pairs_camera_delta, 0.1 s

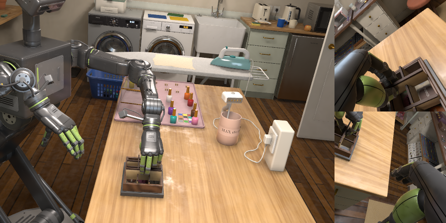R -309 106 1070, -10 91 41, 97 19 -18, 96, tips 15 -12 123, 21 106 124, 4 106 125, -13 107 122, -28 104 102. L -78 202 1260, -10 94 34, -10 -35 93, 0, tips 15 -40 124, 24 -54 125, 7 -55 125, -10 -43 56, -22 -42 51. Base. Camera 1626, 11 -91 -41

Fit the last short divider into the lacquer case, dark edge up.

R: position x=+0 y=+0 z=+0 rotation rx=-0.1 ry=+0.0 rz=+0.0 thumb thumb_x=+0 thumb_y=+0 thumb_z=+0 | L: position x=-1 y=+11 z=+5 rotation rx=+0.1 ry=+0.0 rz=+0.0 thumb thumb_x=+1 thumb_y=-11 thumb_z=-4 index index_x=-1 index_y=+5 index_z=-2 middle middle_x=+0 middle_y=+5 middle_z=-2 ring ring_x=+0 ring_y=+0 ring_z=+0 little little_x=+0 little_y=+0 little_z=+0 | base forward=+0 left=+0 turn_left=+0.0
